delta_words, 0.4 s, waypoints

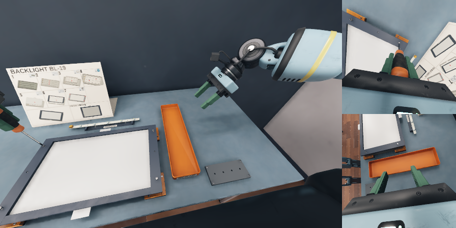R 119 278 361, -63 77 -11, -18 -1 98, 62. L -542 292 251, 1 100 1, -39 -1 92, 29. Base. Head -10 45. Camera 493, 0 70 71, 100 0 0

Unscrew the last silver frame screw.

R right 0 L left 1 up 2 near 4 cw 52 close 29 B500500500
